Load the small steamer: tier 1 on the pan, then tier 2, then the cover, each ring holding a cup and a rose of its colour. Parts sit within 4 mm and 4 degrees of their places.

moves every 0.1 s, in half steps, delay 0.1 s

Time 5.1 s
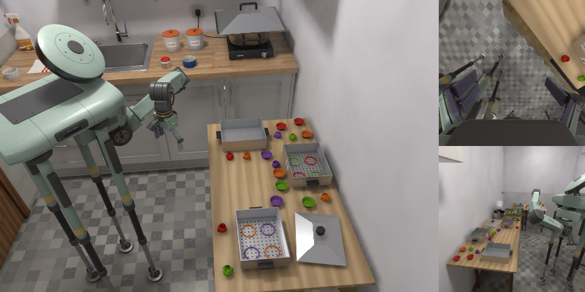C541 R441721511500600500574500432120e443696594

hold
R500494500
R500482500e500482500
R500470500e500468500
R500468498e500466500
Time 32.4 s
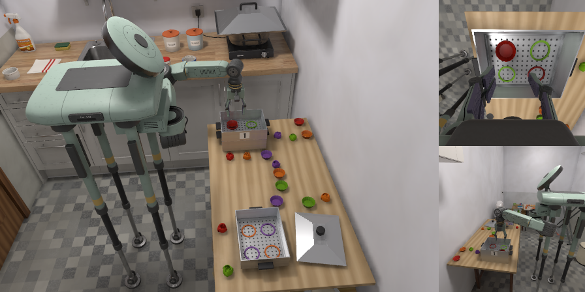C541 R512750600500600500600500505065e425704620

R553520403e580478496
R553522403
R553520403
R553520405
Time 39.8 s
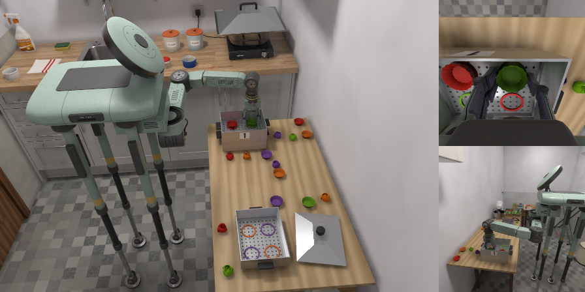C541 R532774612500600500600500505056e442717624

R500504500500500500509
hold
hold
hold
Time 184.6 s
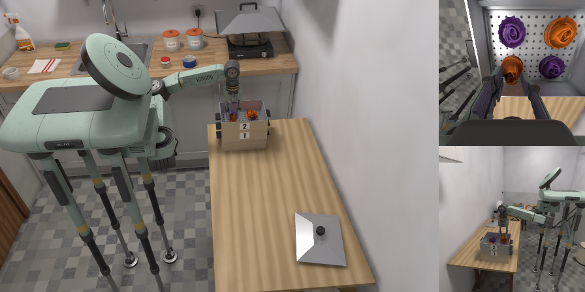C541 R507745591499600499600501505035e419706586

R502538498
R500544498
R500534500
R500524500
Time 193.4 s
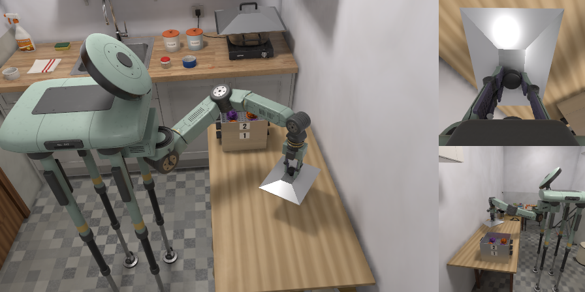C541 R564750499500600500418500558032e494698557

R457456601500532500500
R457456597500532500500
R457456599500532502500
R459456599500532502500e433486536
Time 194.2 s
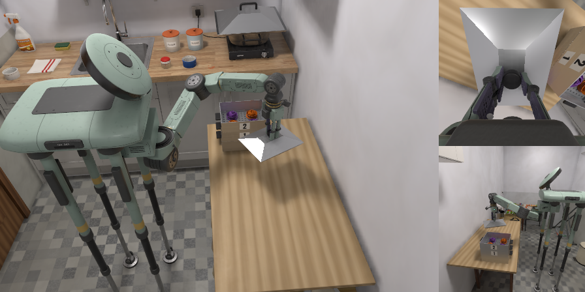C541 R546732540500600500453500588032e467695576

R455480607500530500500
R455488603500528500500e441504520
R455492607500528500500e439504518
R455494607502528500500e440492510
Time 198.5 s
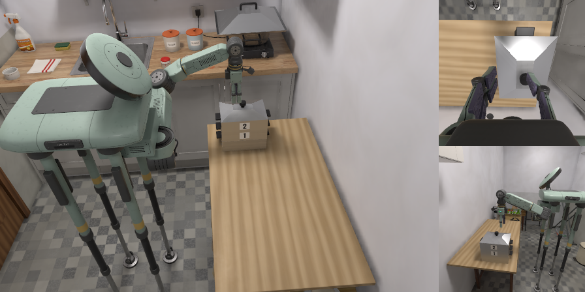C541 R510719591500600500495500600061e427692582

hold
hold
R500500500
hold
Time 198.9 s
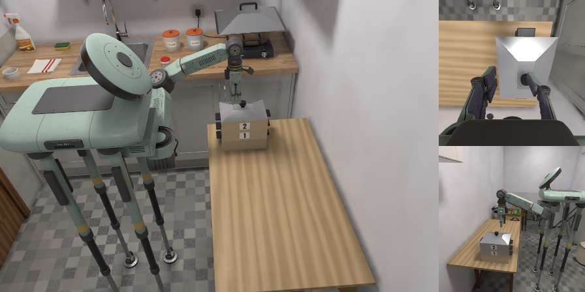C541 R510718590500600500494500600060e427691582

hold
hold
hold
hold
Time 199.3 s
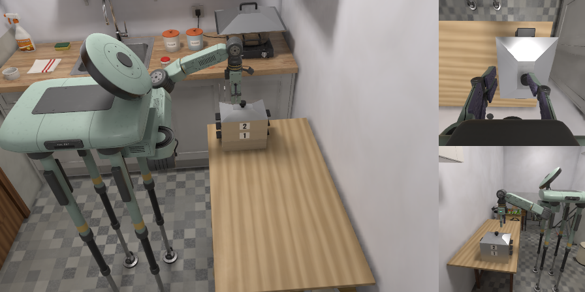C541 R510718590500600500494500600060e427691582

hold
hold
hold
hold
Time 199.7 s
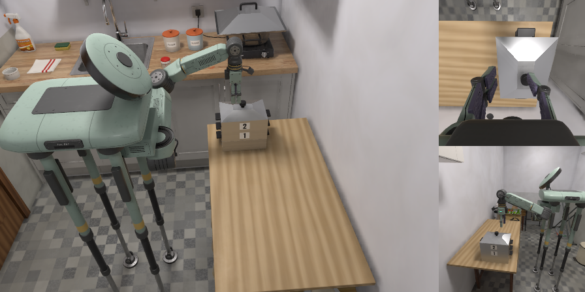C541 R510718590500600500494500600060e427691582

done
